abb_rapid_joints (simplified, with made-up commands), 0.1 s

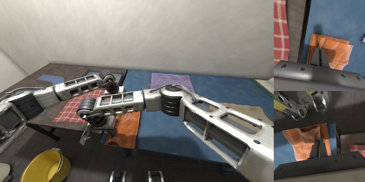R joints 69 -17 -99 75 -107 94 -79, 299 126 815, -3 -20 -98, 11 97 -20, 4. L joints 63 31 -78 85 -108 73 45, 495 102 815, 8 -21 -97, -12 -97 20, 4. Torso joints 413. Base. Head 0 45. Camera 121 0 1288, 71 0 -71, 0 -100 0
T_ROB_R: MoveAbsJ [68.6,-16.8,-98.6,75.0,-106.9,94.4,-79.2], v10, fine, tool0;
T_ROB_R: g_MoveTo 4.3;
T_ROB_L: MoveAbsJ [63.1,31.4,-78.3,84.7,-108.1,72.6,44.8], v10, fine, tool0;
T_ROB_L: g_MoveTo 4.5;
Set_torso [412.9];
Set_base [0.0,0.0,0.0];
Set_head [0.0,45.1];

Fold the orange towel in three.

T_ROB_R: MoveAbsJ [68.2,-17.4,-99.0,74.0,-107.1,94.0,-79.6], v50, fine, tool0;
T_ROB_R: g_MoveTo 0.0;
T_ROB_L: MoveAbsJ [62.7,31.7,-78.2,84.4,-108.0,72.0,44.2], v40, fine, tool0;
T_ROB_L: g_MoveTo 0.0;
Set_base [-0.1,0.0,0.0];
Set_head [0.0,45.0];
